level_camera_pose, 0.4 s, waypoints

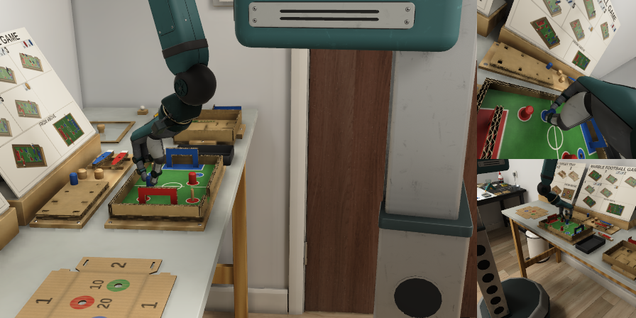R -188 413 1084, -4 100 4, -77 -6 63, 3, tips 17 34 124, 17 59 125, 7 45 62. Base. Camera 463, -1 33 94, 100 2 0
R453603521496600504423494563003t500500500i500500500m500500500 B500500500

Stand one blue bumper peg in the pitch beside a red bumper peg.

R453605521496600503423494563000t501514496i501487495m500500501
